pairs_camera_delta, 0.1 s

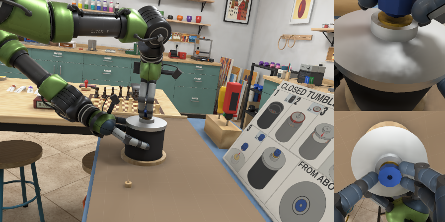R -56 -1 786, -11 97 24, -4 23 -97, 26, tips 0 -23 145, 12 20 146, -12 21 146. L -72 76 804, 88 38 28, 18 28 -94, 102, tips 0 60 145, 12 -60 147, -12 -59 147. Camera 354, 11 -96 -26

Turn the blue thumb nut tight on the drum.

R: position x=+1 y=-1 z=+0 rotation rx=+4.9 ry=-36.1 rz=-9.0 grip=+2 thumb thumb_x=+0 thumb_y=+0 thumb_z=+0 index index_x=+0 index_y=+1 index_z=+0 middle middle_x=+0 middle_y=+2 middle_z=+0 | L: position x=-1 y=+4 z=+2 rotation rx=+0.0 ry=-0.3 rz=+0.3 grip=-15 thumb thumb_x=+0 thumb_y=-40 thumb_z=-2 index index_x=+0 index_y=+32 index_z=+0 middle middle_x=+0 middle_y=+32 middle_z=+0
